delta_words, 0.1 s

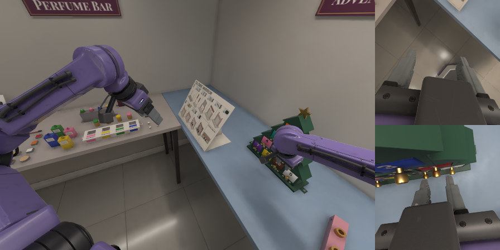R 421 499 358, 43 88 18, 39 0 -92, 30. L -129 268 387, 28 88 37, 80 0 -60, 72. Base. Camera 1468, 0 62 78, 100 0 0

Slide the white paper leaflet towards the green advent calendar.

R left 4 near 3 tipaway 0 L right 0 B500500500
